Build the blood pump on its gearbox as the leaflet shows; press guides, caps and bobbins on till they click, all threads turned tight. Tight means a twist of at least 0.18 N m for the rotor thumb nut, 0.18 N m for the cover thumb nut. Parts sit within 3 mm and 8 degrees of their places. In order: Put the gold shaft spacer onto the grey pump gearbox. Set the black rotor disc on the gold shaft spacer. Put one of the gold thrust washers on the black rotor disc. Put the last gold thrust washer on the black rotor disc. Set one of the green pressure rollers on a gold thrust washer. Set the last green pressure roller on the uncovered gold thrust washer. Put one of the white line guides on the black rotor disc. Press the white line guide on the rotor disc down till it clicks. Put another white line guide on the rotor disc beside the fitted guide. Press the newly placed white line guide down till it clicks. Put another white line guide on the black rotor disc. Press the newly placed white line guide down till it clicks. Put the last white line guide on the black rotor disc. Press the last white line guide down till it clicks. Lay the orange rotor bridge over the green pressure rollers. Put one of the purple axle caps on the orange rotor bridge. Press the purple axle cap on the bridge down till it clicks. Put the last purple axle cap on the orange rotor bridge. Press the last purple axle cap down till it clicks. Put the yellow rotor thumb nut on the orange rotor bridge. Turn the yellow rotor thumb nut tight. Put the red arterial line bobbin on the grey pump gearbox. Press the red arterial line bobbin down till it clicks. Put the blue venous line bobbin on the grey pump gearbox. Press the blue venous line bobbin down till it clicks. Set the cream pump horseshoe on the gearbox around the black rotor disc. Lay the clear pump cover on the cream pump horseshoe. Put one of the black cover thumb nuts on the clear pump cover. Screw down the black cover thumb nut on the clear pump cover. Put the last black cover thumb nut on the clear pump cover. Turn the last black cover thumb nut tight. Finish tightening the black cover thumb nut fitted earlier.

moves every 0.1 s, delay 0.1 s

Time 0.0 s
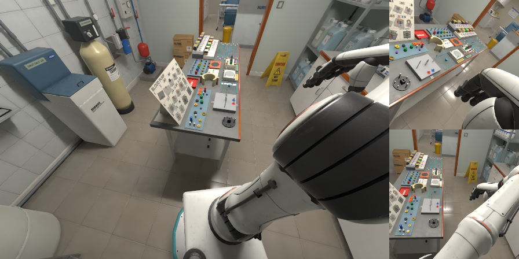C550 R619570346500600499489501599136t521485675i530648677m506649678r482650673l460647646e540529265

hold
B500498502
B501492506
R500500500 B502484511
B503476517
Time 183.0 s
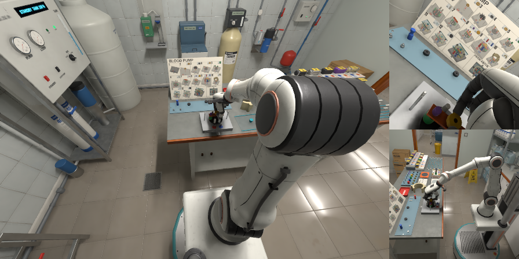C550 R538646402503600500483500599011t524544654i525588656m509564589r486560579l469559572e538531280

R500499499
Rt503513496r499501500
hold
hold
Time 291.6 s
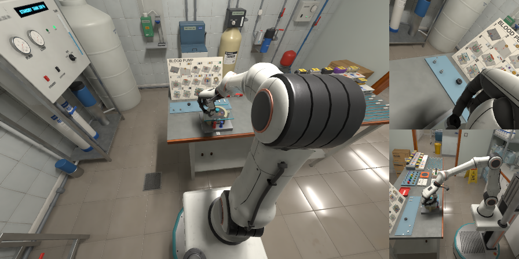C550 R519641400500600500444500583011t526544654i525587656m509564589r486561580l469560572e538531282

Rt500497500i500503500
R500499499501500500500
Rt500499500m500499503r500499502l500499502
Rt499500500i499501500m500498509r500496505l501498505
Ri499501500m500497511r500497509l502495506
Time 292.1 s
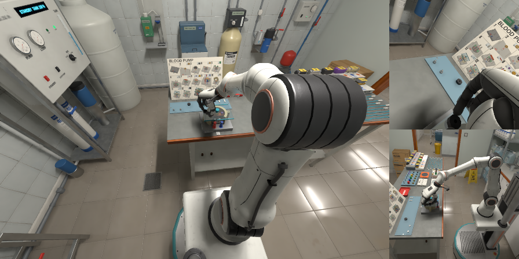C550 R519641400501600501444500583014t526541654i525590656m509563591r486560581l469559573e538531282

Rm500498510r500499505l500499506
Rm500500507r500500503l500499503
R501500499501500500500m500501505r500500503l500500502
R501501498502500501500l501500502
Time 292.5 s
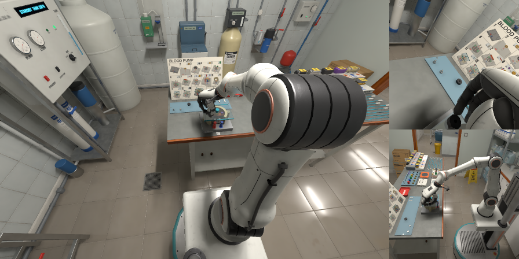C550 R519641400501600501444499583014t525541654i525591656m509561604r486558588l469556580e538531282

R500500498503500502500r500500503l501500502
Rr500500503l501500502
R500499499502500501500r500500503l500500502
R500500499l500500502
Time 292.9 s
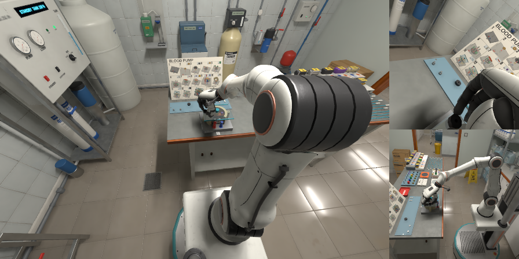C550 R518641400499600504444496583014t525541654i525591656m509562605r486558592l470556582e538531281

Rr500500502l500500502
hold
Rl501499501
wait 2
R502499497500500501500
R506499494
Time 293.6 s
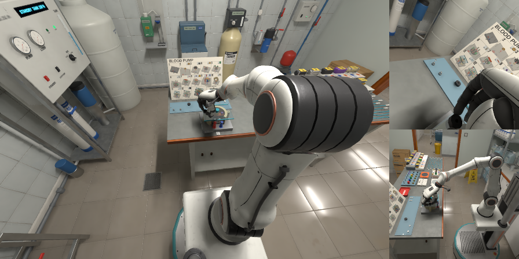C550 R519641400498600505444495583014t525541654i525591656m509562605r486557594l470555584e538531280

R515499496500501501500
R521499501i500499500
R510500512
R492500521i501496499
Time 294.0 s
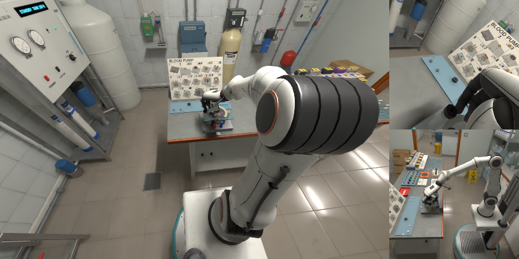C550 R524641401497600505445494583014t525541654i524592656m509562605r486557594l470555584e539531282

R483500508i500499500
R485499488
R482498484
R477499489t502501500
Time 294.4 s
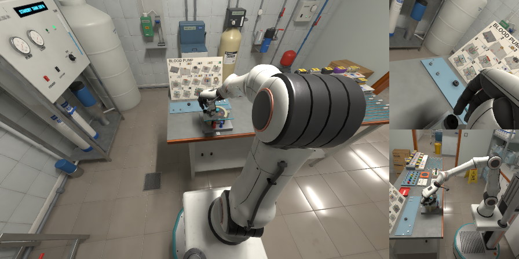C550 R517641401497600505445494583016t523540655i524591656m509562605r486557594l470555584e537531281

R490500485t502502500
R509499477
R517498490
R516499510
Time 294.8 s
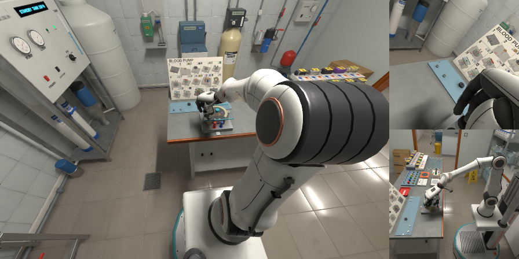C550 R517641395497600505445494583014t525542655i524592657m509562605r486557594l470555584e537530276

R520500515
R526500510
R512500513
R492500521i501496498
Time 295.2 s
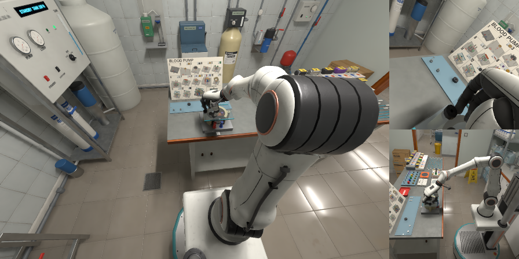C550 R524641401497600505445494583014t525542655i524592657m509562605r486557594l470555584e539531282

R483500508i500499499
R485499488
R482498484i500500501
R477499489
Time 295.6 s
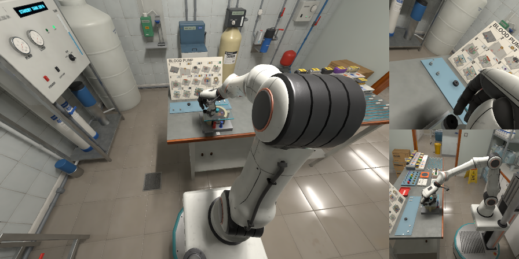C550 R517641401497600505445494583015t523540655i524591656m509562605r486557594l470555584e537531281

R490500485
R509499477
R517498490
R516499510
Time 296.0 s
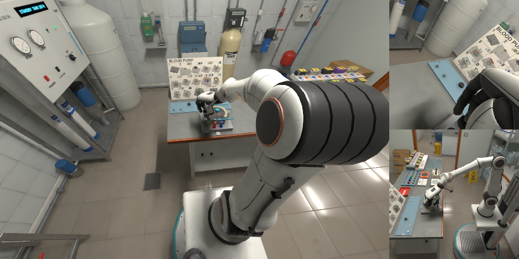C550 R517641395497600505445494583014t525542655i525592657m509562605r486557594l470555584e537530276

R520500515
R526500510i499499499
R512500513i500496498
R492500521i500496498
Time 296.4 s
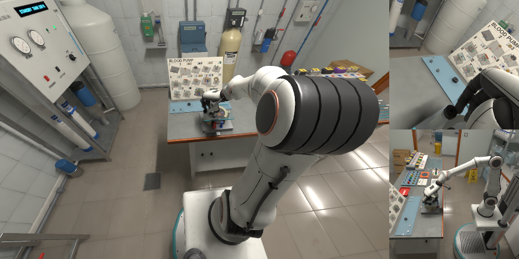C550 R524641400497600505445495583015t525542655i524594657m509562605r486557594l470555584e539531280

R483500509
R485500489
R482498484i500500501
R477499489
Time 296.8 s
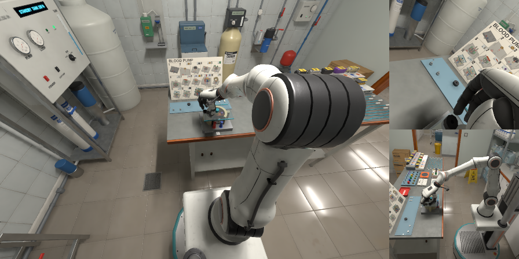C550 R518641401497600504445495583015t523540655i524591656m509562605r486557594l470555584e538531283

R490500485
R509499477i500500499
R518498490
R516499510
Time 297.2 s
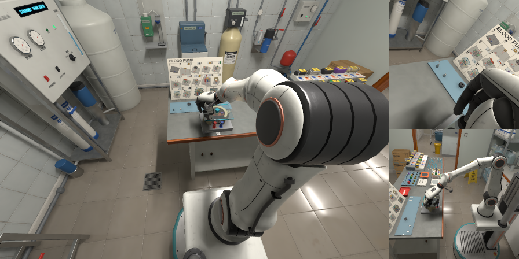C550 R517641395497600505445494583014t525542655i525592657m509562605r486557594l470555584e537530276

R520500516
R527500511i499498500
R513500514
R493500521i500495499
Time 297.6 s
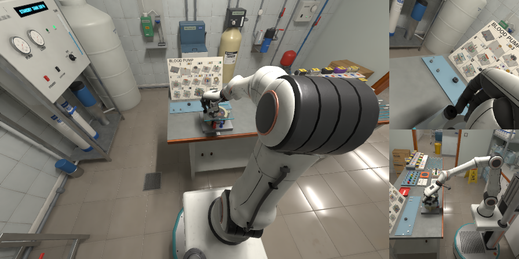C550 R524641401497600505445494583014t525542655i524593657m509562605r486557594l470555584e539531282

R483500508i500499500
R485499489
R481498484
R477499489
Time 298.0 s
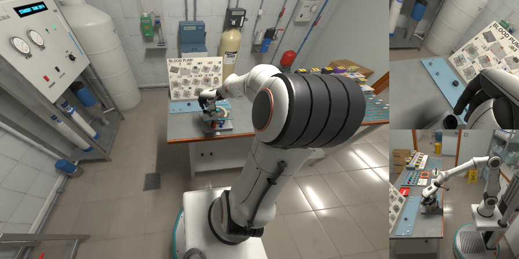C550 R518641401497600504445495583015t523541655i524591657m509562605r486557594l470555584e538531283

R490500485
R509499476
R512499480
R505499493
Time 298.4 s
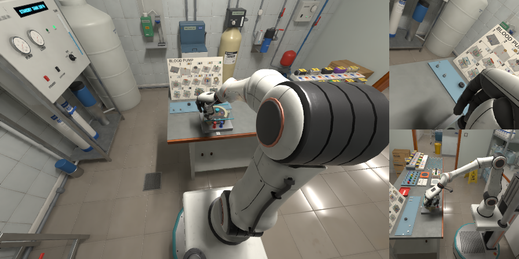C550 R516641394497600506445494583014t525542655i524592657m509562605r486557594l470555584e537530274

hold
hold
R506500509
R512499518
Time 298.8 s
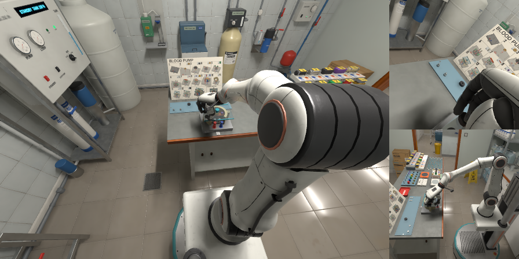C550 R517641395497600505445494583014t525542655i525591657m509562605r486557594l470555584e538530276

R521499516
R526499510500500500500
R510500514
R491499520i501496498
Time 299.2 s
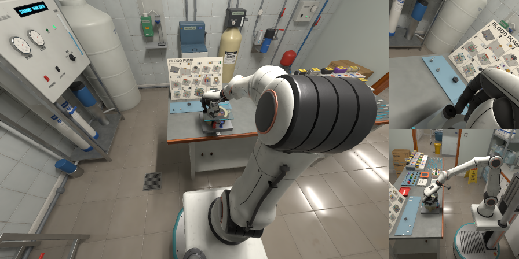C550 R524641402497600504444495583014t525542655i524592657m509562605r486557594l470555584e539531283

R483500507i500499499
R485499487
R481498484
R477499489
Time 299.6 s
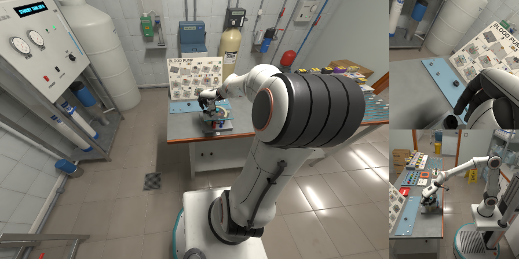C550 R516641401497600504444495583015t523540655i524591656m509562605r486557594l470555584e537531282

R492500484
R510499478
R517498492
R516499510
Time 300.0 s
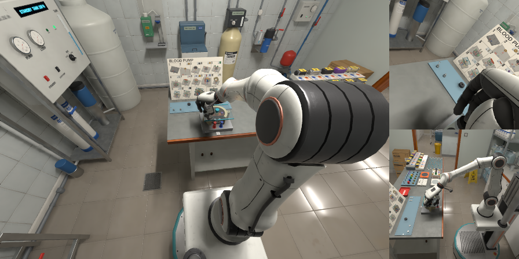C550 R517641395497600505445494583014t525542655i524591656m509562605r486557594l470555584e537530276

R522500515
R526500510i500498500
R510500514
R491500520i500496500
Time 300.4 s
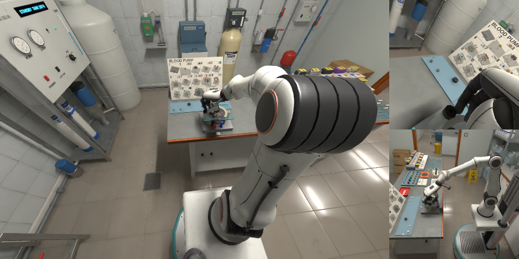C550 R523641402496600504445494583014t525542655i524592657m509562605r486557594l470555584e539531283

R484500507i500499500
R485499488
R480498484
R478499489
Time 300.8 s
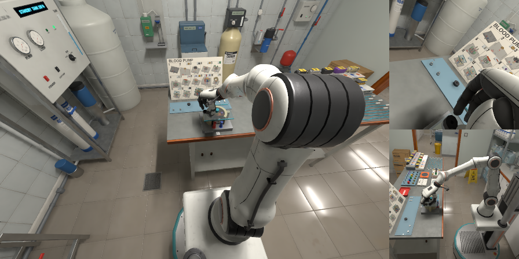C550 R518641401497600504444495583015t523540655i524591657m509562605r486557594l470555584e538531283

R492499484
R510499478
R517499492
R517500510
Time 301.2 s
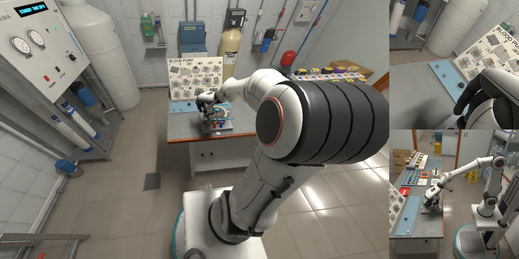C550 R517641395497600505445494583014t525542655i524591657m509562605r486557594l470555584e537530276

R522500515
R525500510
R510500514
R491499520i500496498
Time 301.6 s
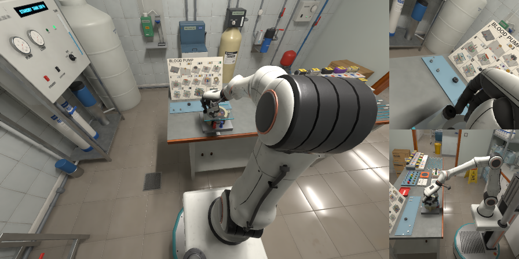C550 R524641401496600504445494583014t525542655i524592657m509562605r486557594l470555584e539531282

R483500507i500499499
R485500488
R481499484t501500500
R478499489
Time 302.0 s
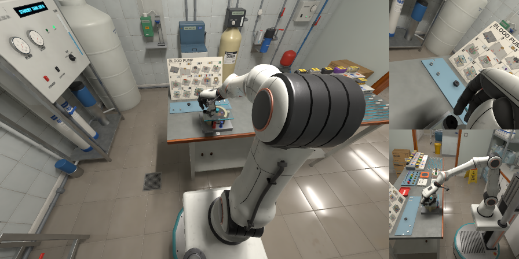C550 R516641401497600504444495583015t523540655i525591656m509562605r486557594l470555584e537531281

R491499484
R510499478t501502499
R517499492
R517500511
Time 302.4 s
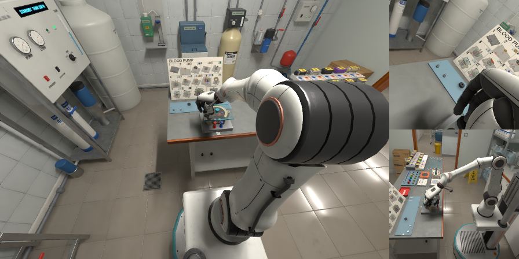C550 R517641395497600505445494583014t525541654i525591656m509562605r486557594l470555584e537530276

R522500515
R526500510t499500500i499498500
R510500514
R491500520i500496499
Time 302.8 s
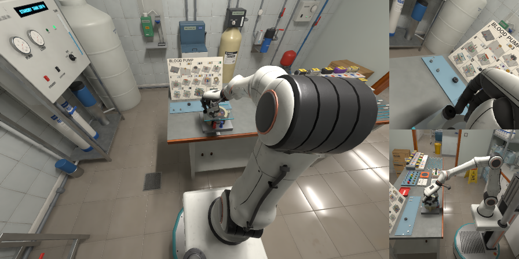C550 R524641400497600504445495583014t525542654i524593657m509562605r486557594l470555584e539531280

R484500507i500499500
R487499488
R493498484
R498499491t502500501
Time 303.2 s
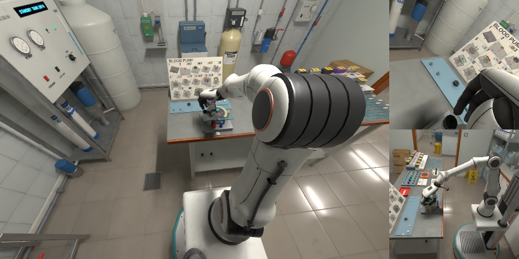C550 R518641401497600504445495583014t523541654i524591657m509562605r486557594l470555584e538531281

hold
Rt501500500
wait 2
R503499496
R506499494
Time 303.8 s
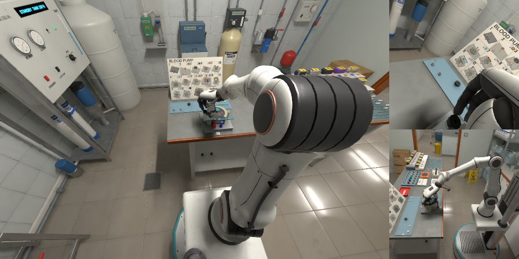C550 R519641400497600504445495583014t525541654i524591657m509562605r486557594l470555584e538531280

R515499496
R520499502i500499499
R509500513i501496498
R491500520i501496498
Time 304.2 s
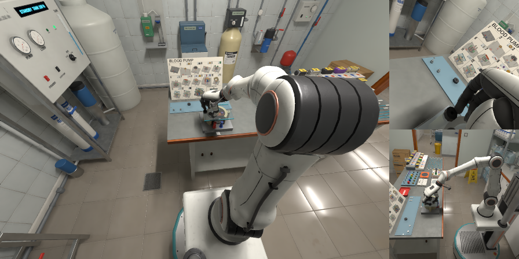C550 R524641400497600504445494583015t525541654i524593657m509562605r486557594l470555584e539531282

R483500507i500499500
R486499488
R493498484
R498498491t501501500
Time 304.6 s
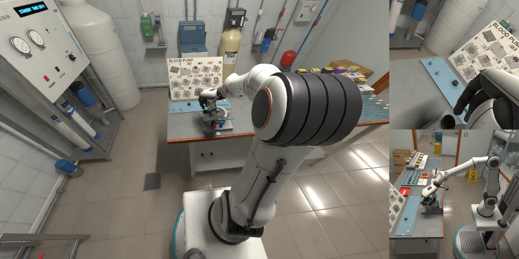C550 R519641401497600504444495583015t524541655i524591656m509562605r486557594l470555584e538531281

hold
R501500499
hold
hold
R502499497
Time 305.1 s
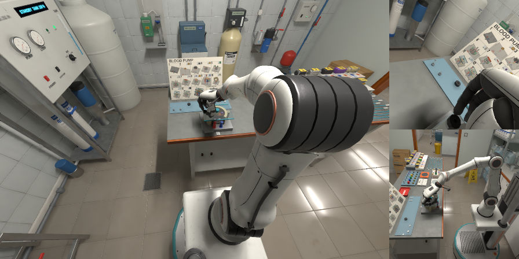C550 R519641400497600504445495583014t525541655i524592656m509562605r486557594l470555584e538531281

R506499495500500499500
R515499496
R520499502
R508500513
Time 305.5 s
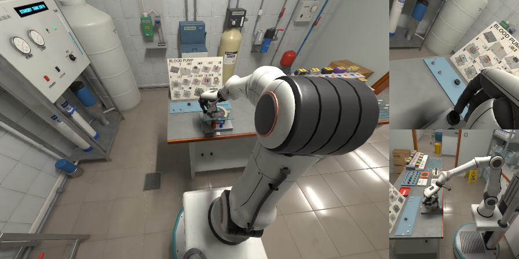C550 R522641399498600505445495583016t525541655i524595658m509562605r486557594l470555584e538531280

R491500521i501496499
R483500507i500499500
R486499487
R493498484
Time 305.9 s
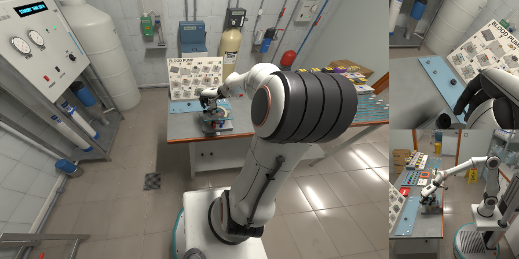C550 R520642404498600504444496583014t524541655i525591657m509562605r486557594l470555584e538532284

R498498492
hold
R501500499
hold
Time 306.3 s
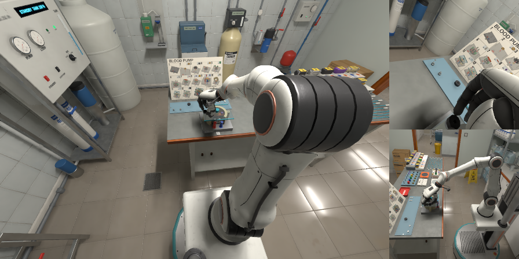C550 R519641400498600504444495583014t524541655i524591657m509562605r486557594l470555584e538531281

hold
R501498499t500498500i500503500
hold
R500498499
hold
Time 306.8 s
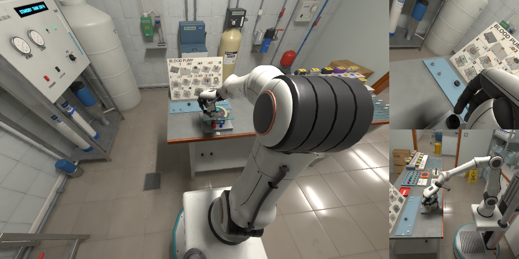C550 R519641400498600504445495583017t524540655i524594657m509562605r486557594l470555584e538531281

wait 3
R500486500t500499500i500501500
R498474503500499500500
R491478517
R483493533499498500500
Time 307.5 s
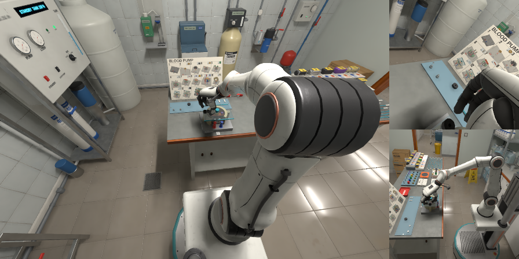C550 R518635401498600505444495583018t524539655i524595657m509562605r486557594l470555584e538530279

R478505543498497499500
R478511544499497499500
R477513544500497500500
R477514544500497500500
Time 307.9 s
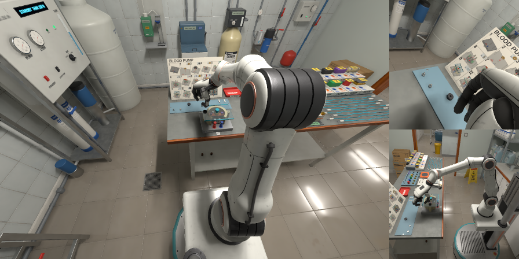C550 R509637420499600501440499580019t524538655i524595657m509562605r486557594l470555584e535538301

R477514545500498500500
R477514543501498500500
R480516538501497500500
R482520533501497500500
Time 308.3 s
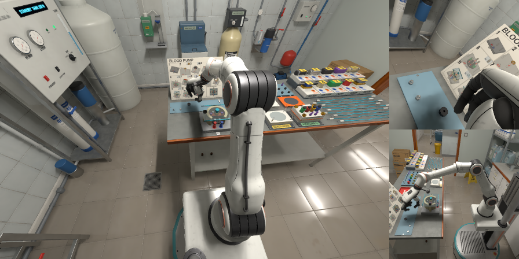C550 R498643439500600499437501578019t524538655i524595657m509562605r486557594l470555584e532550320

R487525525
R492528517
R496528510
R498525504
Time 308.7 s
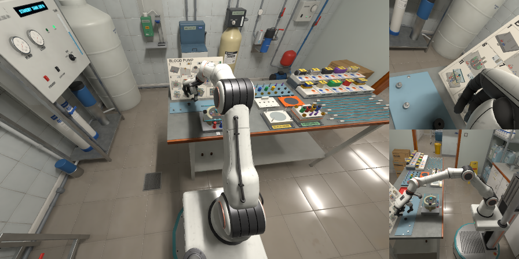C550 R493655449501600499435502576019t524538655i524595657m509562605r486557594l470555584e529560329

R500514501
R500504499
hold
R501499499500500500500
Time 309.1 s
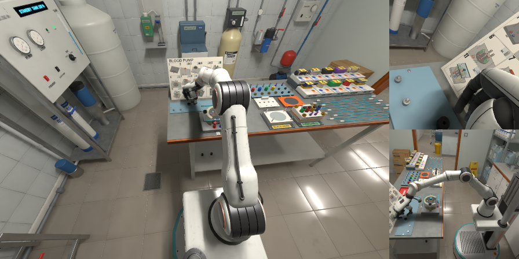C550 R493660450500600500436500577019t524538655i524595657m509562605r486557594l470555584e529561330

hold
hold
R497505497
R495510495
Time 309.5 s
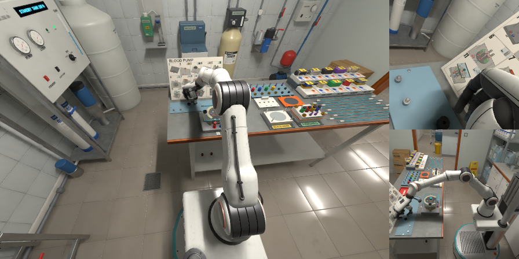C550 R493660450500600499436501577019t524538655i524595657m509562605r486557594l470555584e529561330

R495511495
R498508497
R500507498
R501506499
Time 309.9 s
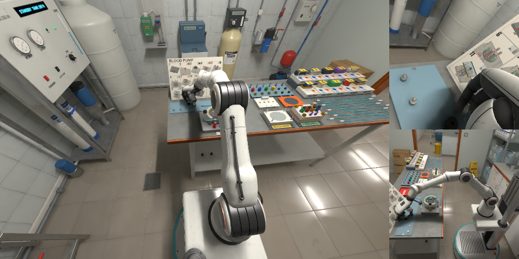C550 R491665448501600499436501576019t524538655i524595657m509562605r486557594l470555584e528562331

hold
hold
hold
R500499499t500506500i500495500
hold
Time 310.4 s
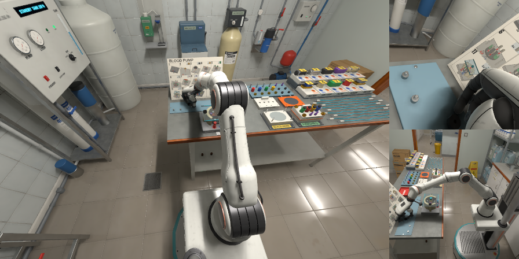C550 R491667448500600500436501577017t524539655i524594657m509562605r486557594l470555584e528562331

Ri500495500
R501499499i500495500
Ri501495500
Rt500497500i500499500
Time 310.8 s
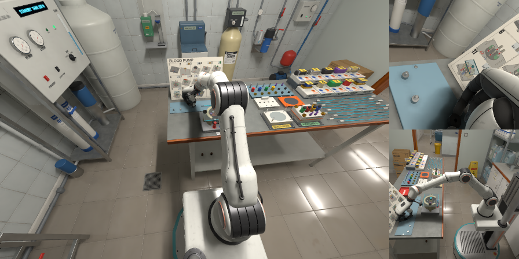C550 R491667448500600500436501577010t524544655i525589657m509562605r486557594l470555584e528562331

Rt501503498i501495497m500500499r500500498l500501499
Rt501509496i501491495m500499495r500500496l500500496
Rt501514494i502487493l501500496
Ri502489495m500500495r500500496l501501496
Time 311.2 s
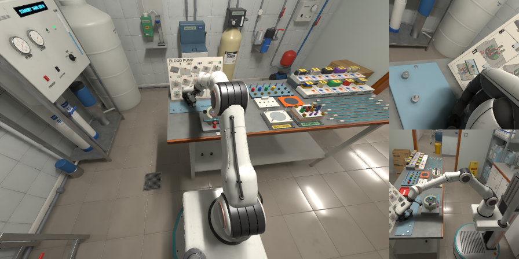C550 R491667448500600499436501577008t524545653i525586655m509561601r486557591l470555581e528562331

Rt501514495i502487495m500500495r499500496l501501496
Rr499500496
Rm500500496r500501496l500501497
Rm500500496r500501496l500501497
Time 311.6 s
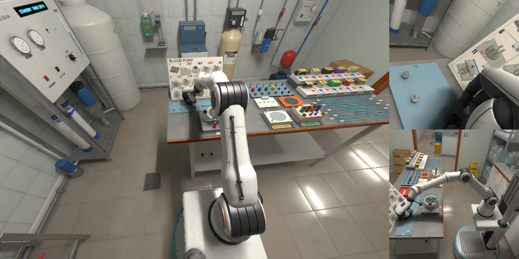C550 R491667448500600499436501577007t525546653i525586656m509561596r486557586l470557577e528562331

hold
R501492498i502486493m500501496r500501496l500501497
R502478498
R508466494
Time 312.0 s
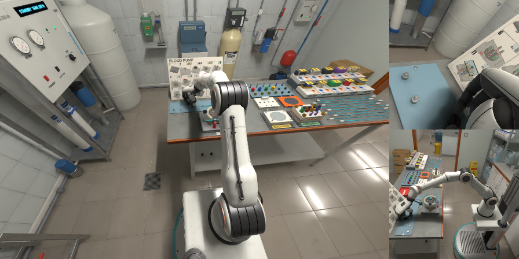C550 R491663448500600500436501577007t525546653i525586656m509562591r486559582l469558574e529560330

R518461488i503486493m500502498r499502498l500501499
R527465482
R534473476
R540480473
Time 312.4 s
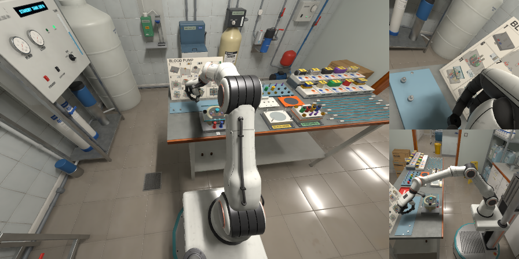C550 R500649442500600500436500577008t525546653i526586656m509564589r486560580l469559573e532553323

R542483472499499500500
R542485471
R541486471
R541485472
